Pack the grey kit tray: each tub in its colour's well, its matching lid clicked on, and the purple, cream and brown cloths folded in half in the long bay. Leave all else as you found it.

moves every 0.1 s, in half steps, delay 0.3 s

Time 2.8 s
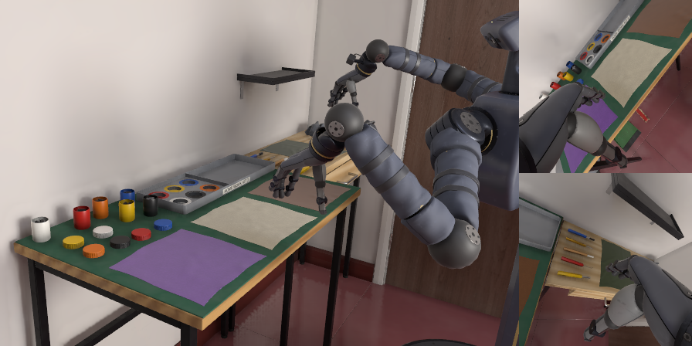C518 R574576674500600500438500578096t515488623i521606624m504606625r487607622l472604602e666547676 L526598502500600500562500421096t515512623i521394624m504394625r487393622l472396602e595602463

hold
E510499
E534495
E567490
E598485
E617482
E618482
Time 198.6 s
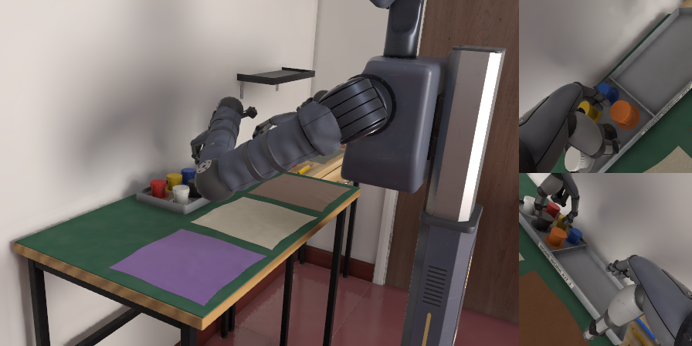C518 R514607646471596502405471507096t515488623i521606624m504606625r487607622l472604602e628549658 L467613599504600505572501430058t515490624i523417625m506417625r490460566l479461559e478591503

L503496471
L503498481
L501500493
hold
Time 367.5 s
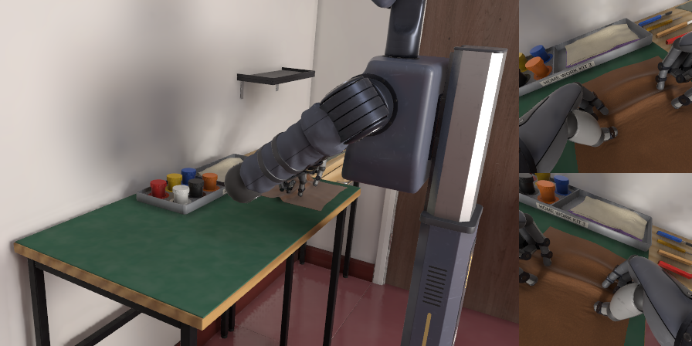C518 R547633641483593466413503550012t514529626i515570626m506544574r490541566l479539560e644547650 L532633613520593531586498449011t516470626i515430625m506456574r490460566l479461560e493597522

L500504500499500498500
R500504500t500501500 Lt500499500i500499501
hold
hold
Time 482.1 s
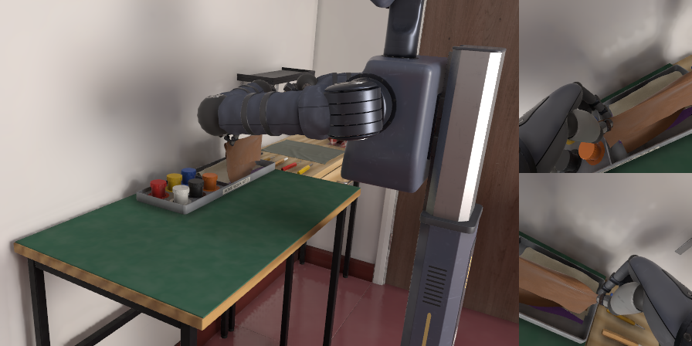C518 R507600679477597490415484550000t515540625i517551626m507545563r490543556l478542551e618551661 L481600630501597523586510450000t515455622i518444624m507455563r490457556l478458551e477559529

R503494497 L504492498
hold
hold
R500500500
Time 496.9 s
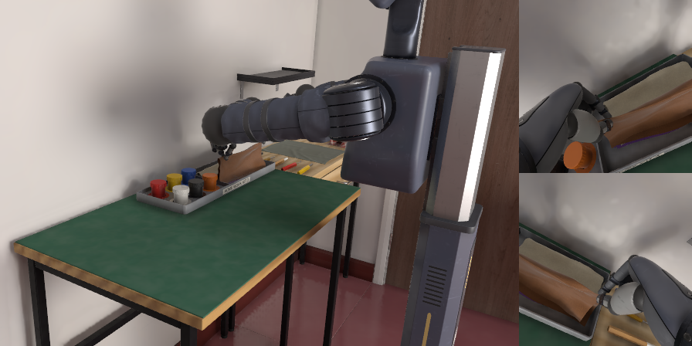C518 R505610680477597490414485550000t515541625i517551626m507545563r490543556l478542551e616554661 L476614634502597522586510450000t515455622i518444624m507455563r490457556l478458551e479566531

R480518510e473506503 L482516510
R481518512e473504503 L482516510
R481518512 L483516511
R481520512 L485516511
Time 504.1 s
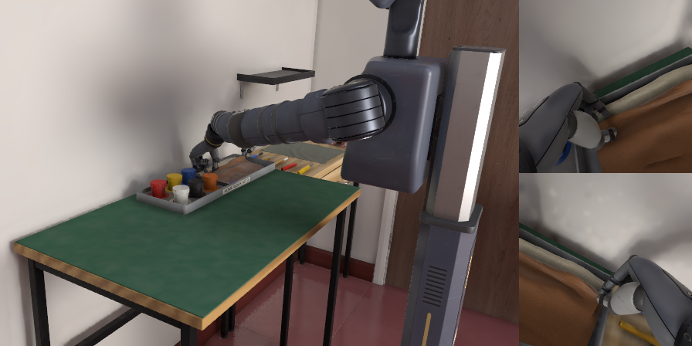C518 R492626689477597490414485550000t515541625i517551626m507545563r490543556l478542551e598563661 L463630644519596521586494450010t515471625i515436626m506456574r490460566l479461559e493570543

L506498498
L506496498
L505494496
L503492497
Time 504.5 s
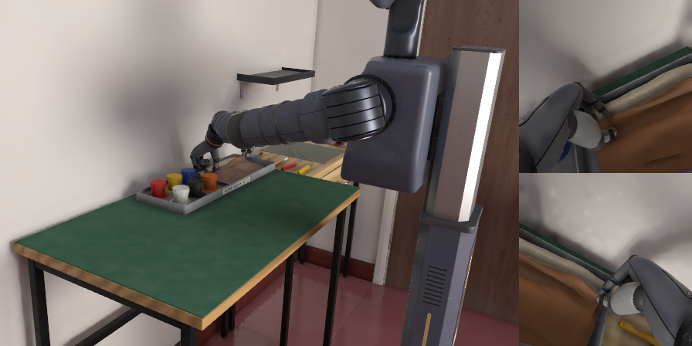C518 R492626689477597490414485550000t515541625i517551626m507545563r490543556l478542551e598563661 L463630644519596521586494450010t515471625i515436626m506456574r490460566l479461559e492570543

L503494497
L506494498
L506496498
L505496496
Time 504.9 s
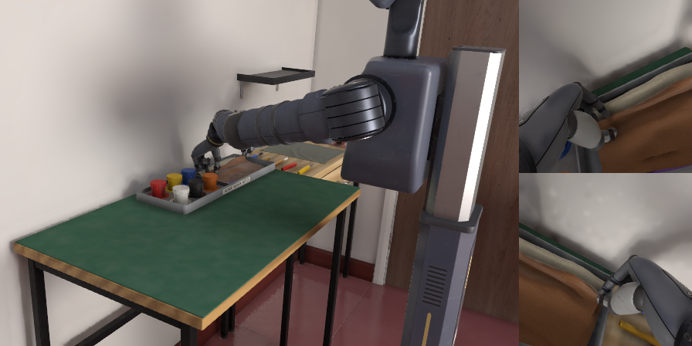C518 R492626689477597490414485550000t515541625i517551626m507545563r490543556l478542551e598563661 L464629643519596521586494450010t515471625i515436626m506456574r490460566l479461559e491570541

L503498497
L501498497
hold
hold
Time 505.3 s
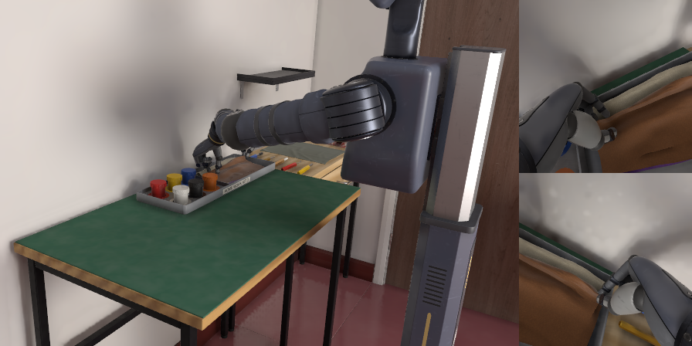C518 R492626689477597490414485550000t515541625i517551626m507545563r490543556l478542551e598563661 L465628642519596521586494450010t515471625i515436626m506456574r490460566l479461559e490570540

hold
L500500500t500496499i500503499
L500502500t501489497i501509497m500500498r500500499l500500499
L500504500t500496499i500503499m500500499r499500500l500501500
L498506501t501491498i501508498m500500498r500500498l500500499
L498506501t502485495i503514495m500500497r500500497l501500497
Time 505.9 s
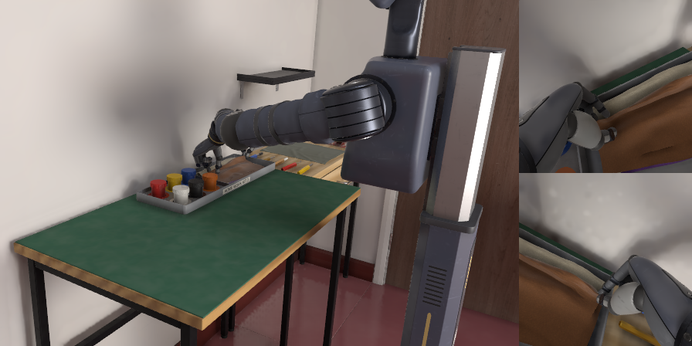C518 R492626689477597490414485550000t515541625i517551626m507545563r490543556l478542551e598563661 L465628642519596521586494450008t515470624i516437625m506456574r490460566l479461559e489570540

L498506501t502481493i503518493m500500497
L498504501t499508502i498493503m500500502r500500502l500500502
L498504501t499510503i498491503r500500502l500500502
Lt499511503i498490503r500500502l500500502
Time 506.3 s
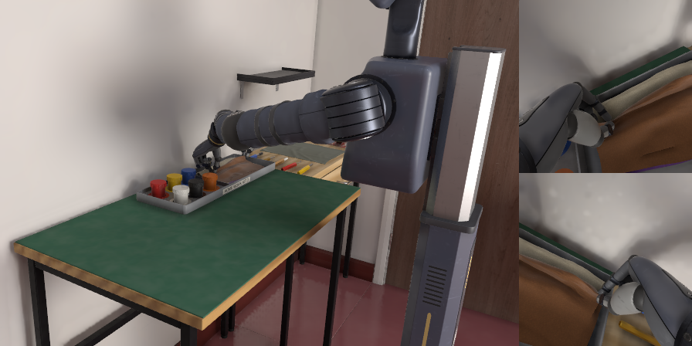C518 R492626689477597490414485550000t515541625i517551626m507545563r490543556l478542551e598563661 L465629643519596521586494450000t516460622i517446623m506456572r490460564l479461558e490571540

Lt500504501i500497501m500500501r500500501l500500501
Lt500499500i500501500m500500501
hold
hold
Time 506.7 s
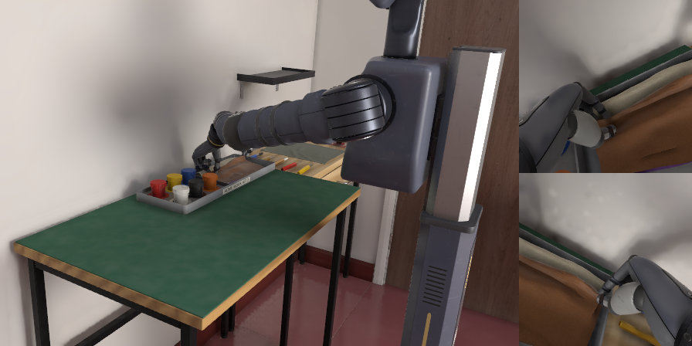C518 R492626689477597490414485550000t515541625i517551626m507545563r490543556l478542551e598563661 L465630643519596521586494450007t515469625i515437626m506456574r490460565l479461559e491571541

L500498500t500493500i501507500
L498498501
L498498501t500494499i501508499
Lt500494500i501507499
Lt500494500i501506499
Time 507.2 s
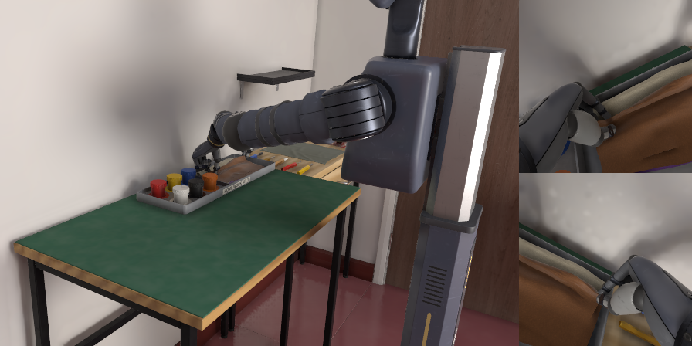C518 R492626689477597490414485550000t515541625i517551626m507545563r490543556l478542551e598563661 L465630643519596521586494450000t515463625i516444626m506456574r490460566l478461560e491571541

Lt500493499
Lt500492499i501507498
Lt501487495i502514495m500500499r500500499l501500499
Lt502476490i504524490m500500497r500500497l501500497
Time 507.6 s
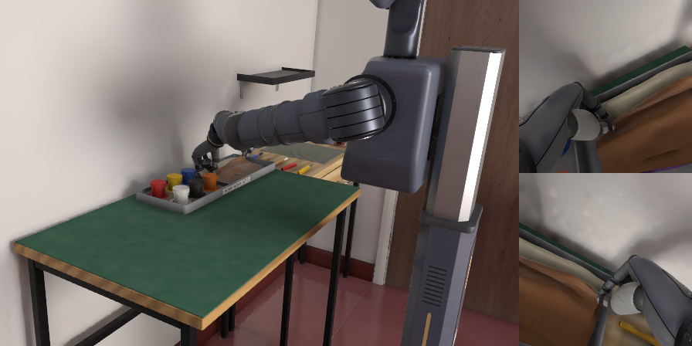C518 R492626689477597490414485550000t515541625i517551626m507545563r490543556l478542551e598563661 L465630643519596521586494450000t515460626i516446626m506456574r490460566l478461560e491571541

Lt504466485i507533483
Lt504465485m500500497r500500497l501500497
Lm500500497r500500497
Lm500500497r500500497l500500498
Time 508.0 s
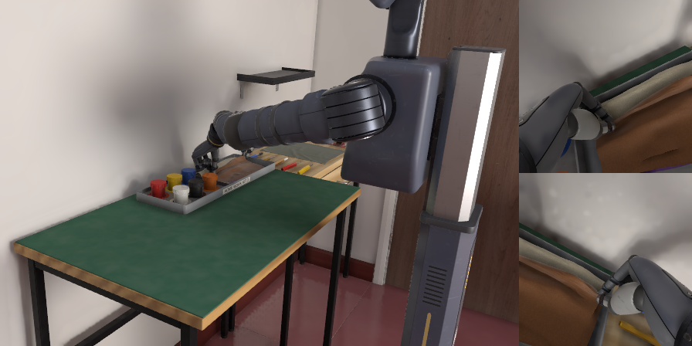C518 R492626689477597490414485550000t515541625i517551626m507545563r490543556l478542551e598563661 L465630643519596521586494450000t515460626i517448626m506456572r490460564l479461558e491571541

Lm500500497r500500497l500500498
L502498499m500500497r500500497l500500498
L500498500m500500497l500499498
L502498499m500500497r500499498
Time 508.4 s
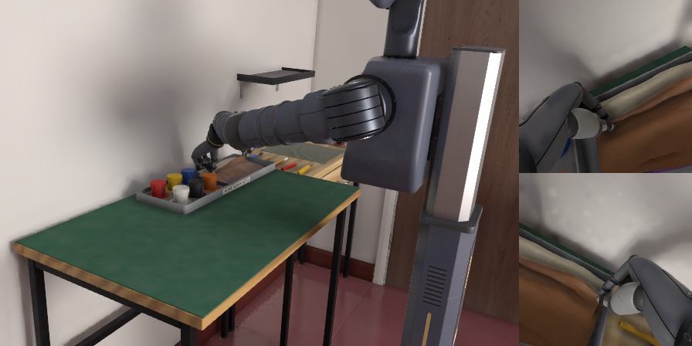C518 R492626689477597490414485550000t515541625i517551626m507545563r490543556l478542551e598563661 L465630643519596521586494450000t514459626i516447626m506456568r490460560l479461554e491571541

L504494498499500503500m500500497l500499499e495490498
L499490498m500499498l500499499
L500490500501500502500r499499499
L502490499502500504500m500499499l500499499
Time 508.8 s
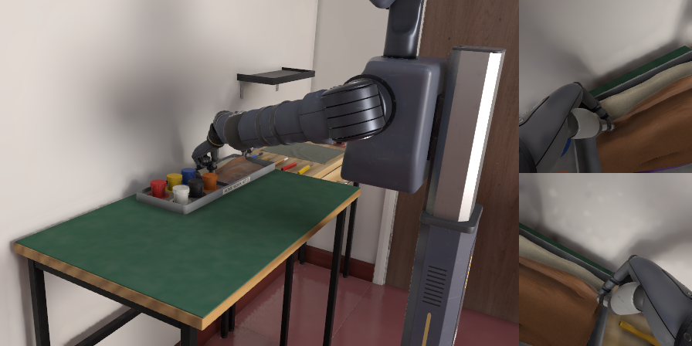C518 R492626689477597490414485550000t515541625i517551626m507545563r490543556l478542551e598563661 L465630643519596521586494450000t514459626i516447626m506456565r491460558l479460552e491571541

L501486497500500504500r500499499
L499484498500500504500r500498499
L498486501500500504500
L498500501500500500500t509466485
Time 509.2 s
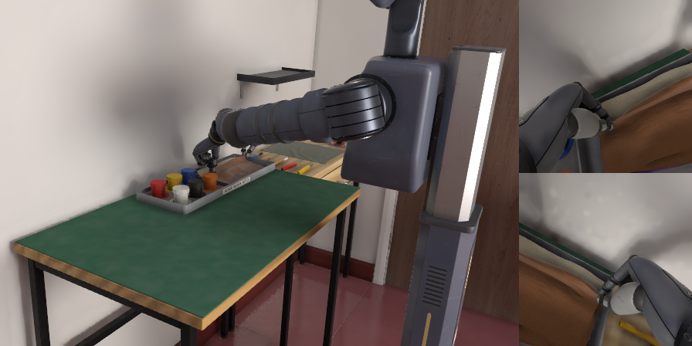C518 R492626689477597490414485550000t515541625i517551626m507545563r490543556l478542551e598562661 L465627643516596521586497450000t513459626i516447626m506455563r490459557l478459551e490569541

R500500500 Li504519488
Lt510475489
hold
Lt507508502i498488505m500502503r500501502l501501502
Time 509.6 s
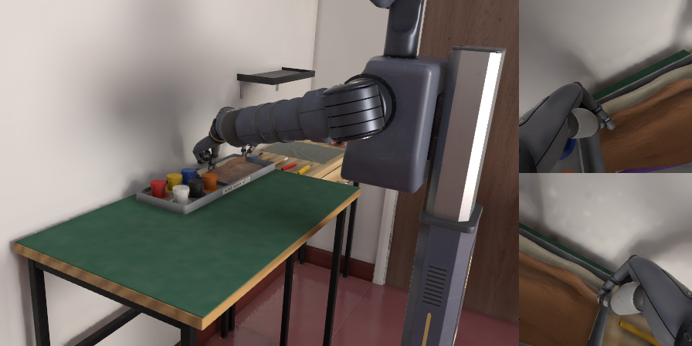C518 R492626689477597490415485550000t514541625i517552626m507545563r490543556l478542551e598562661 L465626643515597521586497450000t508449622i519462621m506454562r490457556l478458551e489568540

Lm500503507r500502505l501502504
Lm500503508r500502507l501502506
Lm500501507r500501506l500501505
Lt507505502i499491503m500500505r500500504l500500504
Ll500500502
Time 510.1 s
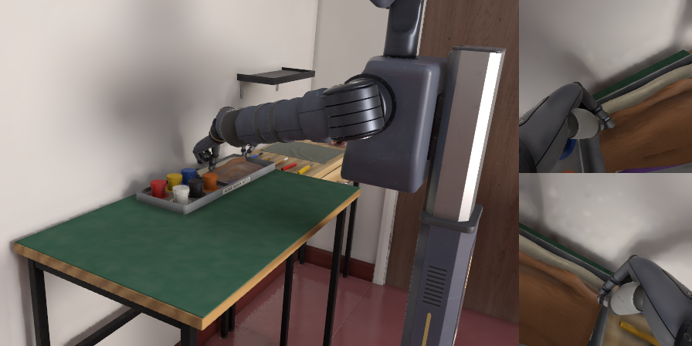C518 R492626689477597490415485550000t514541624i517551626m507545563r490543556l478542551e598562661 L465626643515597521586497450000t507452622i518458622m506455565r490459558l479460553e489568540

Lt506505502m500500502r500500502
Li500491503
Ll500500501
hold
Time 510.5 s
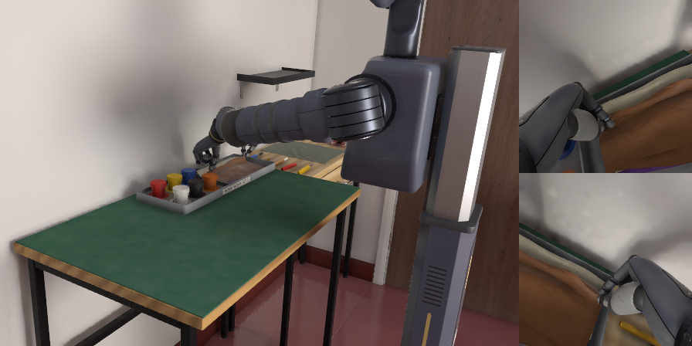C518 R492626689477597490414485550000t514541624i517551626m507545563r490543556l478542551e598562661 L465626643515597521586497450000t508453622i519458623m506456573r490459565l479461559e489568540

Lt505505502i500491503
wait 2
Lt504505501i500491503
Li501491503
Lt504504501
Lt503502501i501493502l501500499
Lt503501501i501494502m500500499r500500499
Lr500500498l500500499
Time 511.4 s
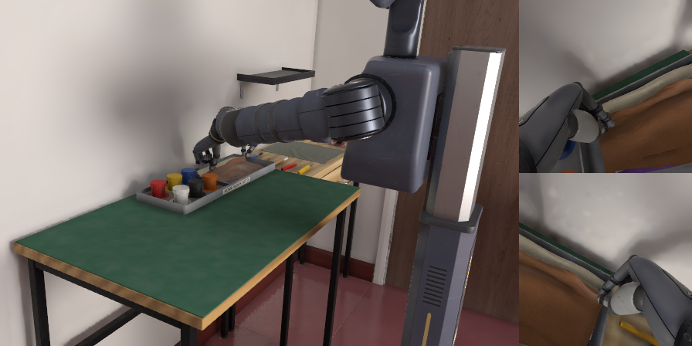C518 R492626689477597490414485550000t514541624i517551626m507545563r490543556l478542551e598562661 L465626643515597521586497450000t508454621i520457623m506456574r490460566l479461559e489568540

Lt503502501m500500499l500500499
Li501493502
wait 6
Lt502503501
hold
Lt502502501
hold
Li501494502m500500499
Li501493503
hold
hold
Lt502500500i502500500r500500499l500500499
L499498503t501502500i501500500
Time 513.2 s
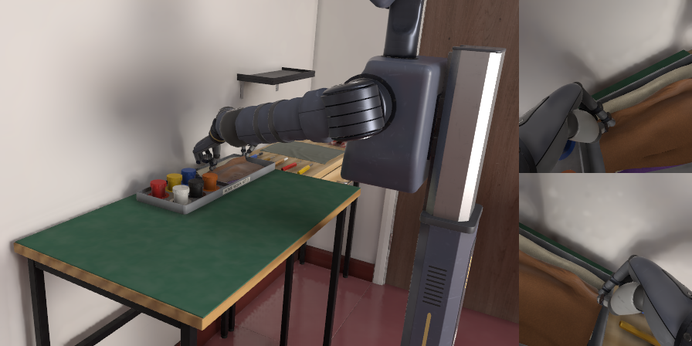C518 R492626689477597490414485550000t514541624i517551626m507545563r490543556l478542551e598562661 L465626643515597521586497450000t509454622i521455624m506456572r490460564l479461558e489568540

L497498503501500497500t501510501i500493502m500500501r500500501l500500501
L498498505t501516501i498485502m500500502r500500502
L496498506499500498500t502515501i498484501m500500502r500500502l500500502
L494498507498500496500t502509501i498490500
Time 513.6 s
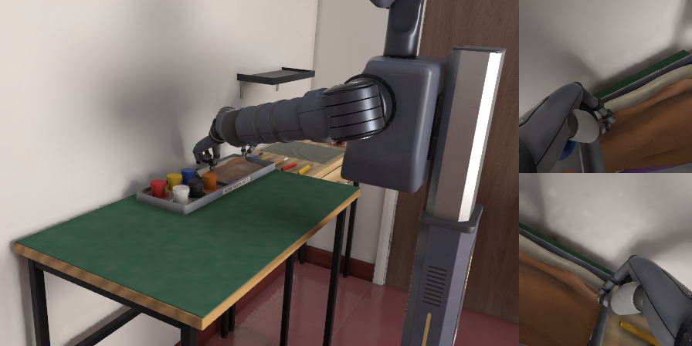C518 R492626689477597490414485550000t514541624i517551626m507545563r490543556l478542551e598562661 L465626643515597521586497450000t510455622i523451625m506456572r490460564l479461557e489568541

L496498506i498495499
L496498506501500497500i498499499
Lt501500500
L497498503i498500500
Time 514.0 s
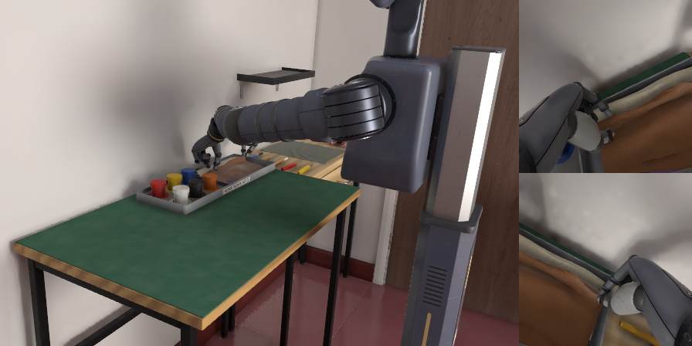C518 R492626689477597490414485550000t514541624i517551626m507545563r490543556l478542551e598562661 L464626645518596521586495450012t512472623i520434627m506456574r490460566l478461560e492567543

Lt502499501i498500500
L500498500i498501500
hold
Li499501499
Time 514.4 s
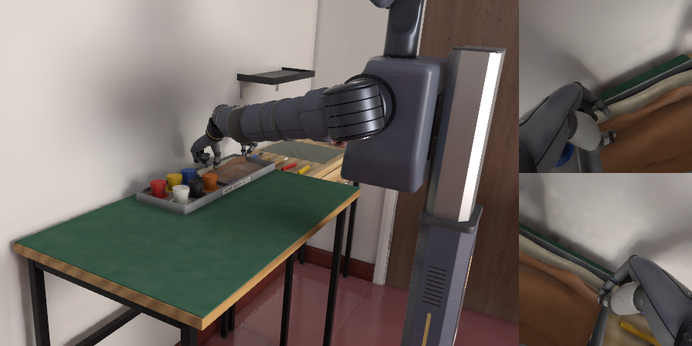C518 R492626689477597490414485550000t514541624i517551626m507545563r490543556l478542551e598562661 L463625646519596521586494449012t513473624i517434626m506456574r490460566l478461560e493567544

hold
Li499500500
L500500500
hold
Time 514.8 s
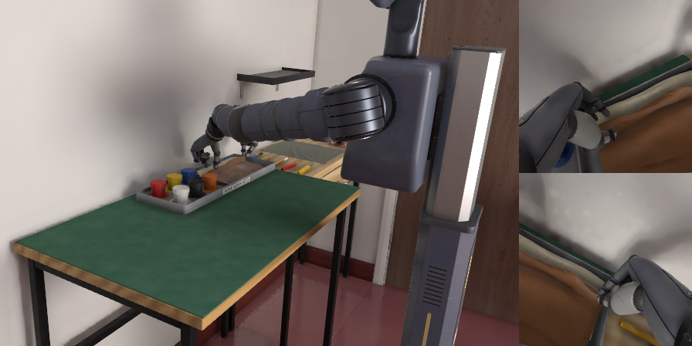C518 R492626689477597490414485550000t514541624i517551626m507545563r490543556l478542551e598562661 L463625646519596521586494450011t514472625i516435625m506456574r490460566l478461560e493567544

L502500504501498497500
L502500506503498497500
L505502507504500498500
L503502507504500498500
L503500507506500498500
L505500507506500498500
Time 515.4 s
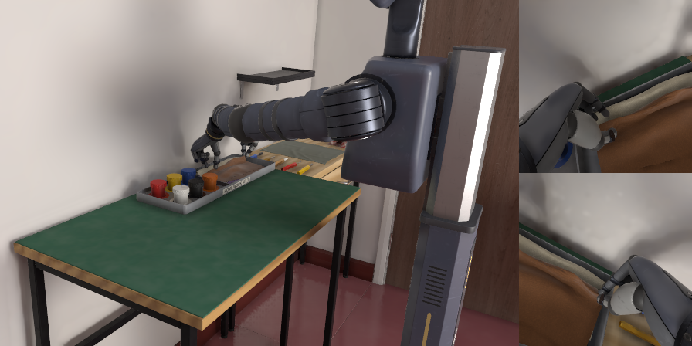C518 R492626689477597490414485550000t514541624i517551626m507545563r490543556l478542551e598562661 L464625646520595522587494450011t514472625i515435626m506456574r490460566l478461560e494567545

L503502507504500498500
L504502509504500498500
L503502507504500498500
L502506504
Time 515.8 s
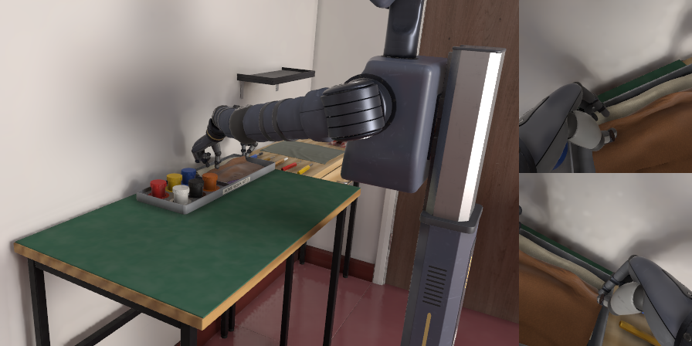C518 R492626689477597490414485550000t514541624i517551626m507545563r490543556l478542551e598562661 L464626648521594525586494450011t514472625i515435626m506456574r490460566l478461560e494568545

L501510502502500499500
L500510500
L502510499
L504510498
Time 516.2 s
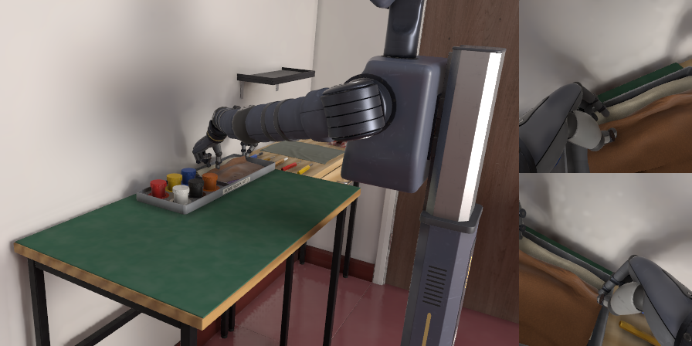C518 R492626689477597490415485550000t514541624i517551626m507545563r490543556l478542551e598562661 L465627650522594527586494450011t514472625i515435626m506456574r490460566l478461560e496568547

L505506496
L507502495
L508498494
L508496494
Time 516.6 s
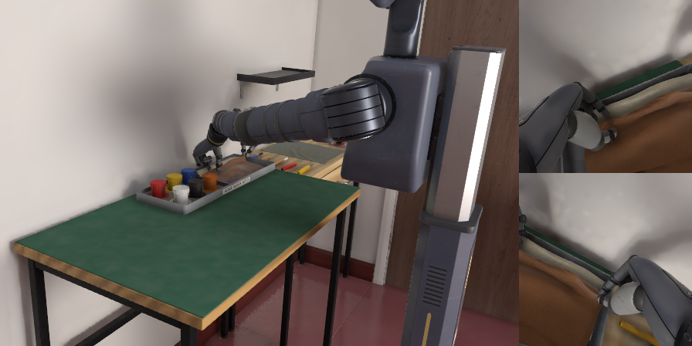C518 R492626689477597490414485550000t514541624i517551626m507545563r490543556l478542551e598562661 L465629650522593528586494450011t514472625i515435626m506456574r490460566l478461560e497569547

L508496494
L508496494
L505498496
L503498497
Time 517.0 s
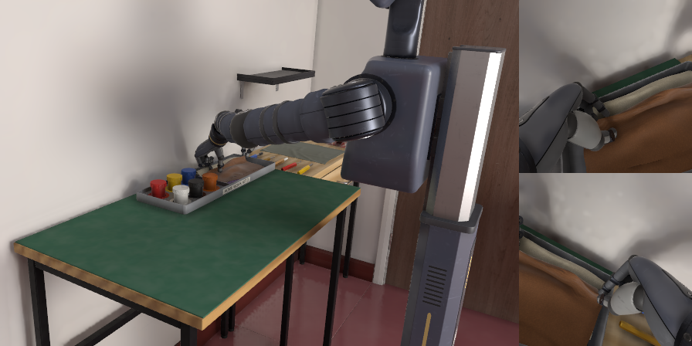C518 R492626689477597490414485550000t514541624i517551626m507545563r490543556l478542551e598562661 L467629649522593528586494450011t514472625i515435626m506456574r490460566l478461560e495570544

L504498498
hold
hold
L500502500t500495500i500505500
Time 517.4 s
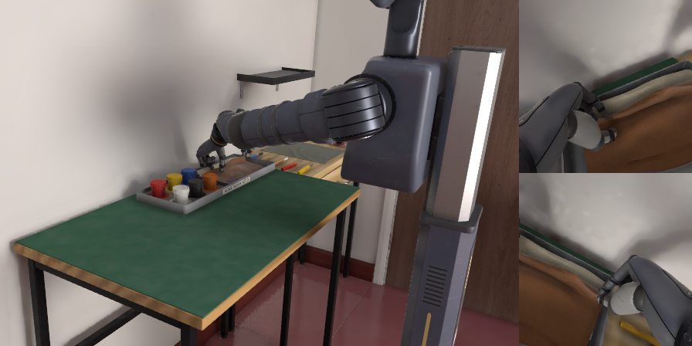C518 R492626689477597490414485550000t514541624i517551626m507545563r490543556l478542551e598562661 L468628648522593528586494450011t514472625i515435626m506456574r490460566l478461560e493571543

L498502501t501492498i501508498
L498504501t500497500i500503500
L496504502
L498504501
L498504501
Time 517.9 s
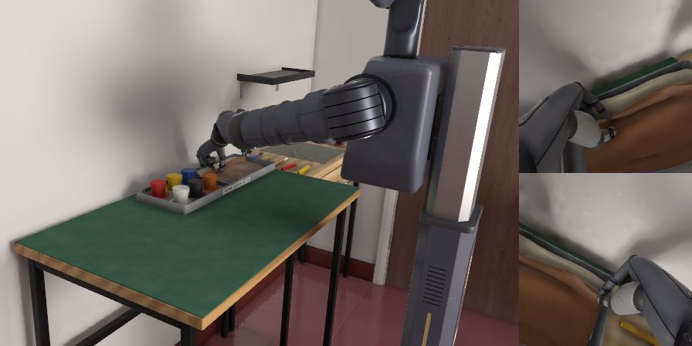C518 R492626689477597490414485550000t514541624i517551626m507545563r490543556l478542551e598562661 L468629648522593528586494450005t515468624i516439625m506456574r490460566l478461560e493571543

hold
hold
hold
L498498501t500494500i501507500
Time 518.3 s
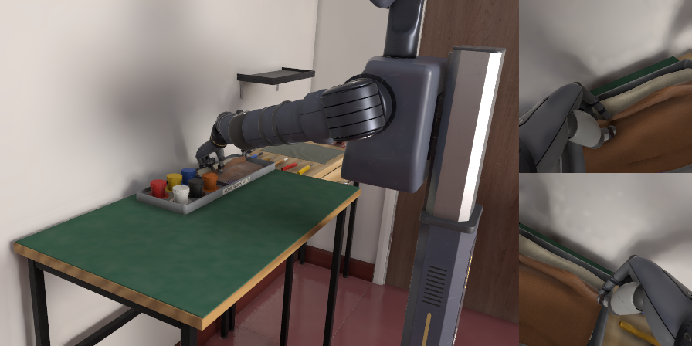C518 R492626689477597490414485550000t514541624i517551626m507545563r490543556l478542551e598562661 L468630648522593528586494450005t515468625i515439626m506456574r490460566l478461560e494571544

L496498502
Lt500494500i501508500
L498500501t500494500i501507499
L498500501t500494500i501506499
Lt500493499i501506498
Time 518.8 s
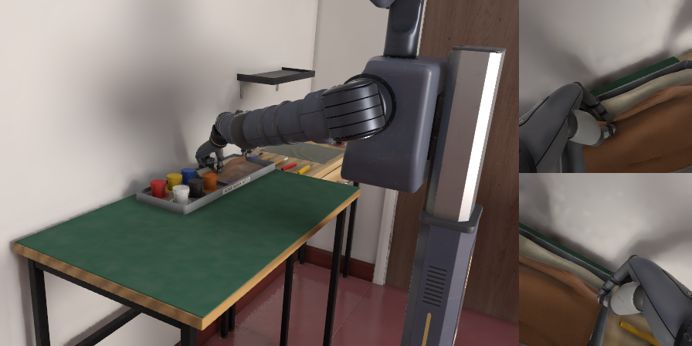C518 R492626689477597490414485550000t514541624i517551626m507545563r490543556l478542551e598562661 L467630648522593528586494450000t515464625i516444626m506456574r490460566l478461560e494571544

Lt501492499i501506498
Lt501493497
Lt502489496i502511497m500500498r500500498l501500498
Lt502484493i502515494m500500497r500500497
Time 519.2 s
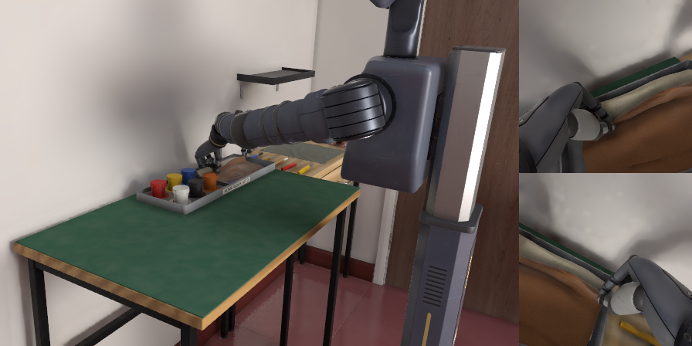C518 R492626689477597490414485550000t514541624i517551626m507545563r490543556l478542551e598562661 L467630649522593528586494450000t514461626i517447626m506456574r490460566l478461560e495571545

Lm500500497r500500497l501500497
Lt502484495i502514494m500500497r500500497
Lm500500497r500500497l500500498
Lm500500497r500500497l500500498
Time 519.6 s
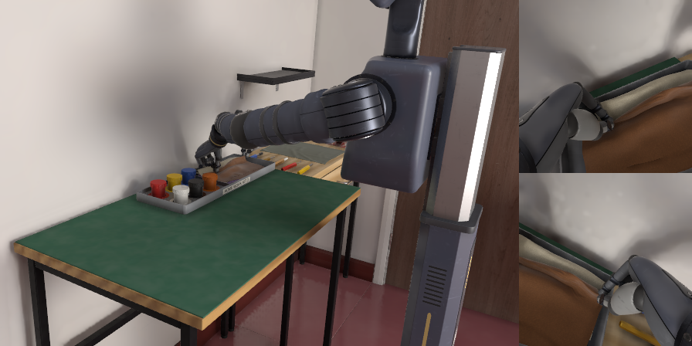C518 R492626689477597490414485550000t514541624i517551626m507545563r490543556l478542551e598562661 L467630649522593528586494450000t514458625i517450625m506456572r490460564l479461558e495570545

Lm500500497r500500497l500499498
Lm500500497r500499497l500499498
Lm500500497l500499498
Lm500500497r500499498l500499498
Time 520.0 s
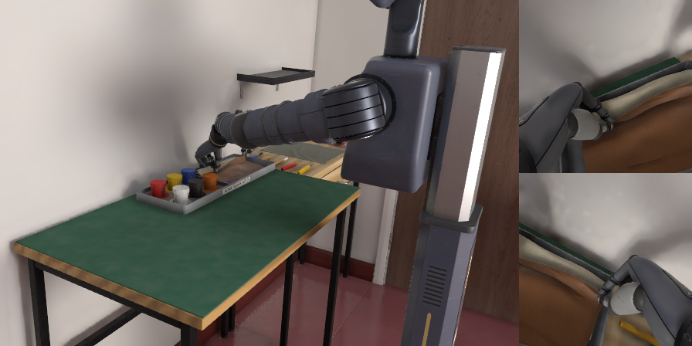C518 R492626689477597490414485550000t514541624i517551626m507545563r490543556l478542551e598562661 L467630649522593528586494450000t513457625i519449626m506456568r490460560l479461555e495570545

Lm500499498r499499498l500499498
Lm500499498
Lm500499499r499499499l500499499
Lr500498499
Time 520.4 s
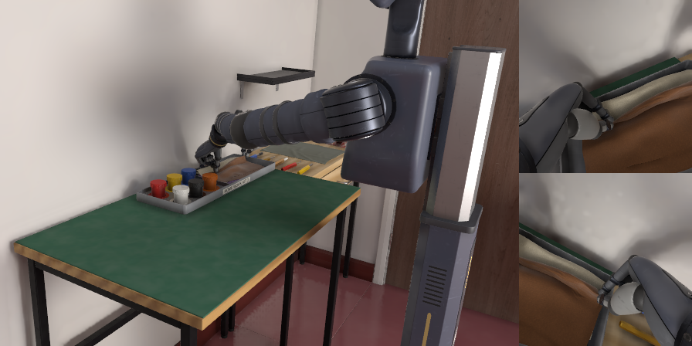C518 R492626689477597490414485550000t514541624i517551626m507545563r490543556l478542551e598562661 L467630649522593528586494450000t513457625i519449626m506456564r490459557l479459552e495570544

hold
Lr500499500
L500498500
L500496500
L500496500
L500494500
hold
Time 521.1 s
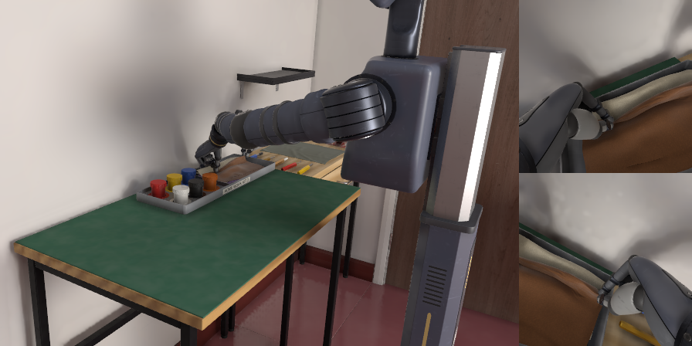C518 R492626689477597490414485550000t514541624i517551626m507545563r490543556l478542551e598562661 L467629649522593528586494450000t513457625i519449626m506455563r490457556l478458551e495570544

L499496498
hold
hold
hold
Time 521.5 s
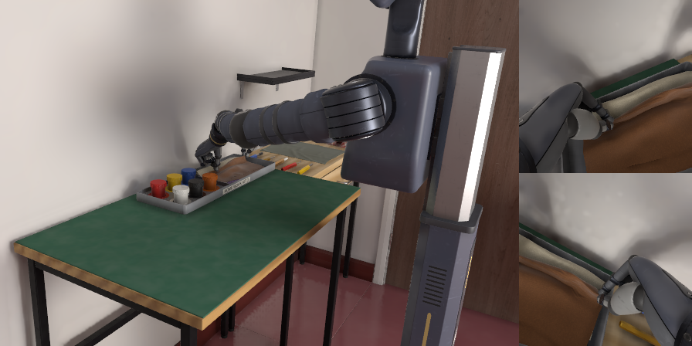C518 R492626689477597490414485550000t514541624i517551626m507545563r490543556l478542551e598562661 L467628649522593528586494450000t513457625i519449626m506455563r490457556l478458551e495570544

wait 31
R502496499 L500498500t503487496i500513495m500500501
R503494497 L502496499t502500499i499502499m500501505r500502504l500500502
R503490497 L504492498501500502500t502515500i498483501m500502508r500504505l501503505
R504486494 L501490497502500506500t502520500i498479501m500500506r500502508l501503507
R506482493 L503488497504500505500t501517500i498479500m500500506r500501506
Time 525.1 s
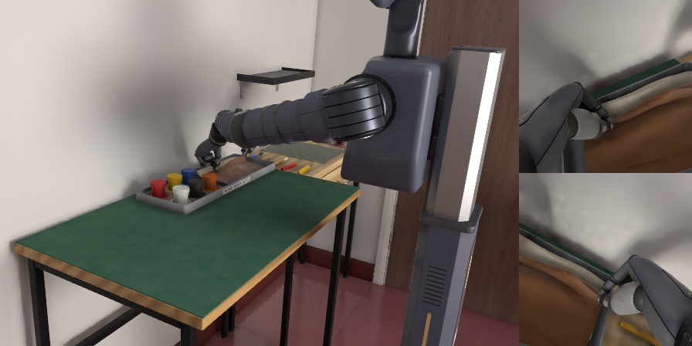C518 R492626689477597490415485550000t514541624i517551626m507545563r490543556l478542551e598562661 L467628649522593528586494450000t513458625i517449626m506455563r490457556l478458551e494570544

R508482494 L506486498504500505500t500509499i499491498m500500502r500499503l500500504
R508480492 L504486498502500506500i500498499m500500502r500500502
R508480492 L504486498502500506500m500500502
R510482492498500501500 L503486497e487490490
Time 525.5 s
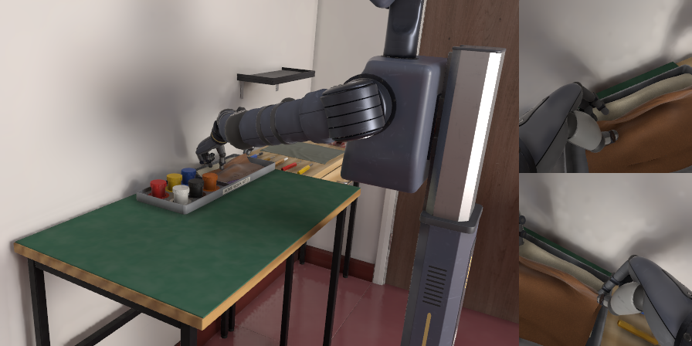C518 R493623688477597490415485550000t514541624i517551626m507545563r490543556l478542551e600561662 L468626648519593530587498450020t515477625i515428626m506456572r490460564l479461558e492570542

R511484489 L500484496501500502500
R510484487496498502500 L501482497
R511484491 L503484497
R510486492496500502500 L503486497
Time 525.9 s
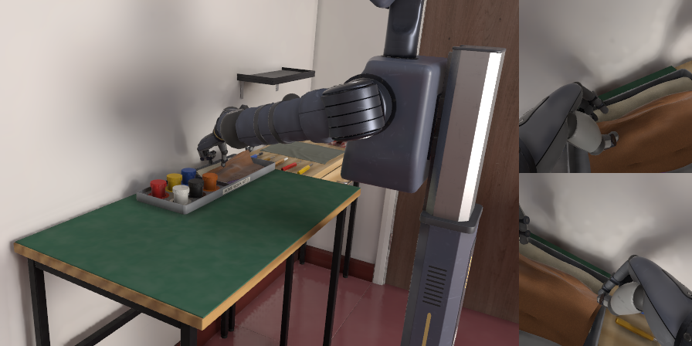C518 R495619686477597489415485550000t514541624i517551626m507545563r490543556l478542551e603559662 L468623648516594531587502450021t515478624i515428625m506456574r490460566l478461560e489569540

R506488493 L501488497
R504490494498500501500 L499492498
R505494496 L499494498
hold
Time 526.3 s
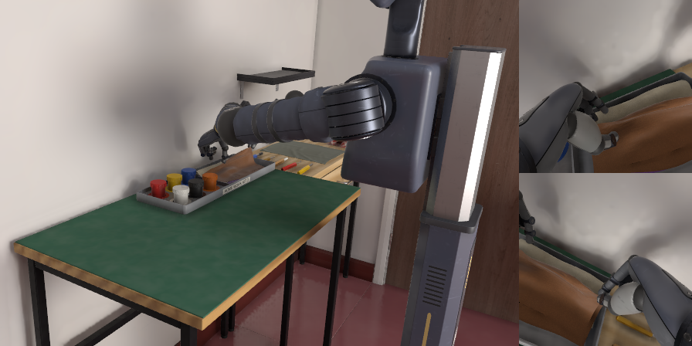C518 R497616684476596487414485550000t514541624i517551626m507545563r490543556l478542551e607558662 L469619647516594531587502450021t515478624i515428625m506456574r490460566l478461560e487568539

hold
R499500498
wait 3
R500496500
R499492498 L499500498
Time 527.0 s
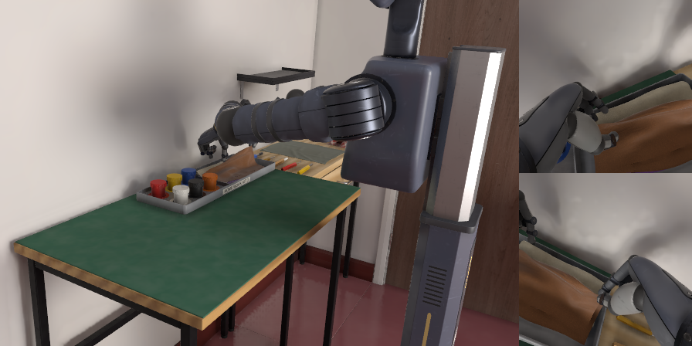C518 R498615683476596487414485550000t514541624i517551626m507545563r490543556l478542551e608557662 L468618647516594531587502450021t515478624i515428625m506456574r490460566l478461560e487567539

R498490496 L497500497
R498488496 L496500495
R500484494 L496500495
R500482494 L494502496
R498482496 L494502496
